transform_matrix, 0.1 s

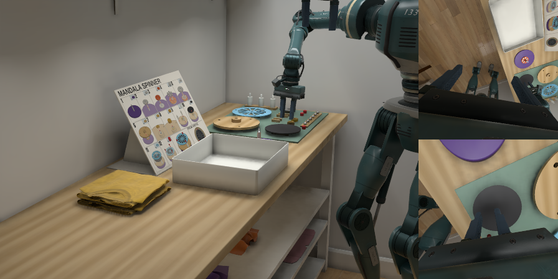R 289 -356 84, 8 0 -100, 43 -90 3, 28. L 507 51 478, 0 0 -100, 0 -100 0, 110. Base. Camera 1766 1499 668, -50 -82 -28, -86 52 0
right matrix: 0.898 0.432 0.080 0.289 0.434 -0.901 0.002 -0.356 0.073 0.033 -0.997 0.084; gripper: 0.028
left matrix: 1.000 0.000 0.000 0.507 0.000 -1.000 -0.001 0.051 0.000 0.001 -1.000 0.478; gripper: 0.110
base: 0.000 0.000 0.000

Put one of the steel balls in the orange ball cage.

right matrix: 0.864 0.501 0.056 0.239 0.502 -0.865 0.001 -0.377 0.049 0.027 -0.998 0.082
left matrix: 1.000 0.000 0.001 0.506 0.000 -1.000 0.000 0.051 0.001 0.000 -1.000 0.478
